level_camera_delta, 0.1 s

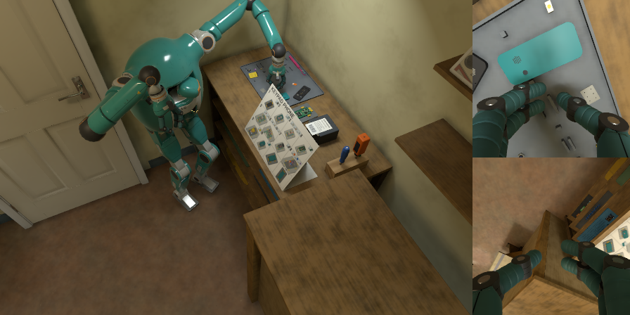R -269 1038 880, 21 96 -16, 49 4 87, 22, tips 0 -20 145, 12 19 146, -12 19 147. L 178 1388 1471, -1 100 0, -100 -1 9, 12, tips 0 15 145, 12 -14 147, -12 -14 146. Base. Camera 2275, -2 82 58, 100 3 0

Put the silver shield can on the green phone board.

R501502497500500500501t500500500i500499500m500500500 L501500498500500500499t500500500i500499500m500500500 B527486537
